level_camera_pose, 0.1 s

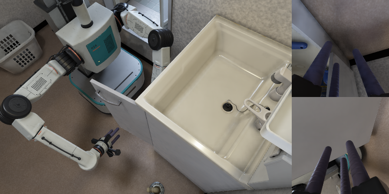R -271 1083 333, 37 56 74, 43 61 -67, 42. L 30 1323 550, 29 94 18, -56 2 83, 58. Camera 1507, -8 89 45, 100 9 0
R432771333537556574543561433042 L508831387529594518444502583058

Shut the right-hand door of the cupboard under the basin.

L509829398537592513448509585081
